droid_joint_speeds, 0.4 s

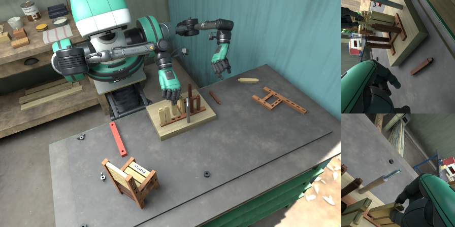R joints 133 -6 -98 88 79 -91 87, 474 144 163, 7 -19 -98, 100 2 6, 0, tips 15 37 124, 16 58 126, 7 45 63, -10 43 56, -22 42 51. L joints -42 58 79 122 107 -76 -83, 388 454 123, 52 24 -82, -30 95 9, 22, tips 15 -21 125, 15 -72 126, 7 -43 74, -10 -40 66, -21 -39 60. Torso joints 165. Base. Camera 1126 -80 843, -64 21 -74, 40 91 -9

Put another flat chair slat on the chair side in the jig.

[-0.09, 0.00, 0.03, 0.01, -0.09, -0.04, 0.01, 1.00, 0.000, 0.000, 0.000, 0.000, 0.000, 0.000, 0.000, 0.000, 0.000, 0.000, 0.000, 0.000, 0.000, 0.000, 0.000, -0.10, -0.04, -0.10, -0.43, -0.27, 0.14, 0.67, 0.78, 0.000, 0.000, 0.000, 0.000, 0.000, 0.000, 0.000, 0.000, 0.000, 0.000, 0.000, 0.000, 0.000, 0.000, 0.000, 0.001, 0.000, 0.000, 0.000]
